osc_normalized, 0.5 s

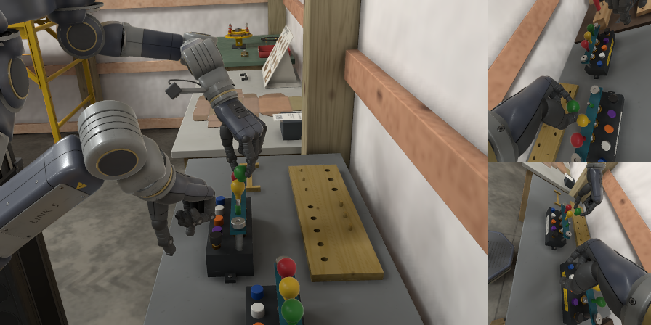R 364 -295 212, 0 0 -100, 47 88 0, 21, tips 15 22 124, 15 72 125, 6 43 74, -10 40 66, -21 39 60. L 454 -46 203, 0 0 -100, -70 71 0, 13, tips 15 -28 124, 15 -66 125, 7 -45 62, -10 -42 56, -22 -42 51. Base. Camera 481 -848 598, -2 90 -43, 100 1 -4

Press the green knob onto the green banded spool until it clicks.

[0.000, 0.000, 0.000, 0.000, 0.000, 0.000, 0.56, 0.000, 0.000, 0.000, 0.000, 0.000, 0.000, 0.000, 0.000, 0.000, 0.000, 0.000, 0.000, 0.000, 0.000, 0.000, -0.054, -0.116, -0.150, 0.000, 0.000, 0.000, 1.00, 0.000, 0.000, 0.000, 0.000, 0.000, 0.000, 0.000, 0.000, 0.000, 0.000, 0.000, 0.000, 0.000, 0.000, 0.000, 0.000, 0.000, 0.000]
